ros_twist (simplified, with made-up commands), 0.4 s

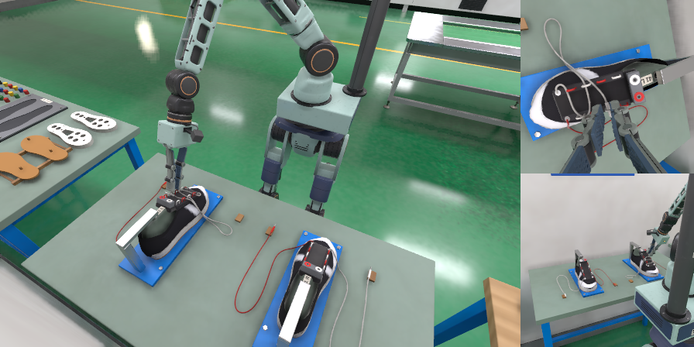R 541 -237 144, 45 2 -89, 89 -2 45, 12. Base. Camera 892 206 698, -64 -30 -71, -44 90 2

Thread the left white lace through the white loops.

twist: {linear: {x: -0.001, y: -0.011, z: -0.003}, angular: {x: -0.04, y: 0.00, z: -0.02}}
gripper: {position: 0.012}
cmd_vel: {linear: {x: 0.000, y: 0.000}, angular: {z: 0.000}}
